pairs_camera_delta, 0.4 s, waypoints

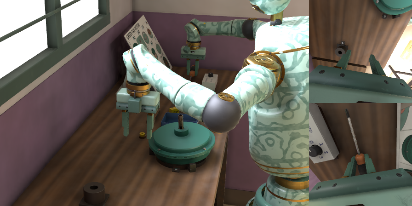R 178 -143 2414, -1 93 37, -98 -9 20, 25. L -47 83 1443, -3 93 37, 97 11 -21, 56. Base. Camera 801, 1 -93 -37

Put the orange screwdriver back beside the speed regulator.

R: position x=-2 y=+20 z=+9 rotation rx=-0.1 ry=+0.5 rz=+0.1 grip=-9 | L: position x=+0 y=-1 z=+1 rotation rx=+0.1 ry=+0.0 rz=+0.1 | base forward=+0 left=+0 turn_left=+0.0
